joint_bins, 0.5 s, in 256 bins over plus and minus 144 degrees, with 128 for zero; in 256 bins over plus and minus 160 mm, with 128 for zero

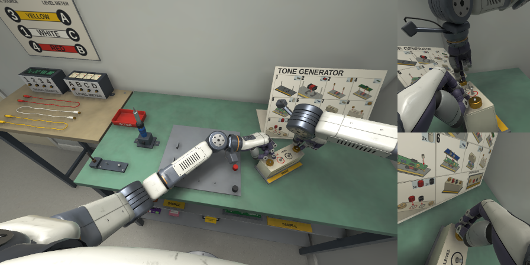R joints 82 50 -100 106 48 -94 120, 549 -304 927, 0 0 -100, 51 -86 0, 0, tips 28 50 119, 23 55 125, 6 56 124, -11 43 56, -22 42 51. L joints 29 2 -46 79 86 -39 -39, 493 -206 920, -12 -74 -66, -47 63 -62, 0, tips 21 -44 80, 17 -48 125, 7 -44 74, -10 -40 66, -22 -39 60. Torso joints 738. Base. Camera 125 12 1445, 64 10 -76, 15 -99 0

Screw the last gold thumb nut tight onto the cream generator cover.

129 129 129 129 129 127 127 84 124 94 138 131 154 133 129 150 134 128 126 136 128 127 132 128 128 128 128 128 128 128 0 128 128 128 127 126 129 128 128 128 128 128 128 128 128 128 128 128 128 128
